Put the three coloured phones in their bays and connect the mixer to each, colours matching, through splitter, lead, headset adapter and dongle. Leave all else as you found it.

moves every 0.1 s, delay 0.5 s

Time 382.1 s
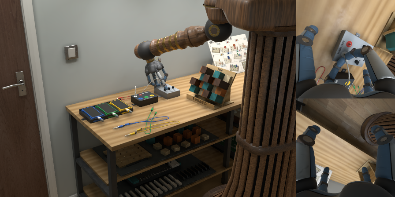C523 R721666811500600500407500462195t500390679i609500679m500609679r391500679e800605742 L520722823537592493589467531003t500510663i615500677m500487663r385500677e498634725

L498502497
L497502497
L496502497499500501500
L497502497497500504500
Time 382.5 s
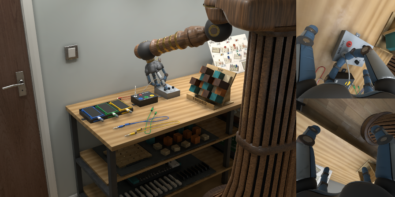C523 R721666810500600500407500462195t500390679i609500679m500609679r391500679e800605742 L520722823537592493589466531003t500510663i616500677m500487663r385500677e498634725

L499502498495501508500
L500502499494501510500
L500502499494500510500
L501503500494500510500
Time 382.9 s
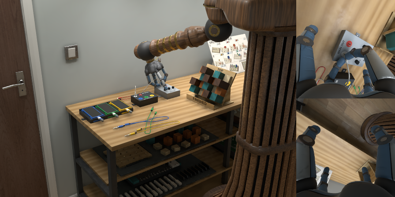C523 R722666810500600500407500462195t500390679i609500679m500609679r391500679e800605742 L520722822538592494589466531003t500510663i616500677m501488663r385500677e497634725

L502503500494501510500
L502504500494501510500
L502504500494500510500
L502504499
